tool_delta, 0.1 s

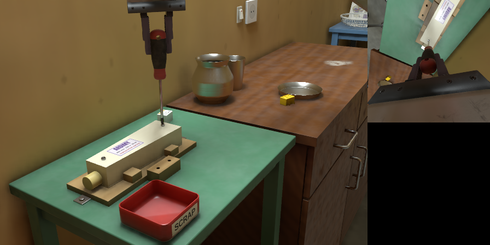R -57 170 804, 0 100 1, -99 0 -14, 31. Base. Camera 1179, -1 39 92, 100 3 0

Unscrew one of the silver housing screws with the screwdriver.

R499500507500501493491 B500500500
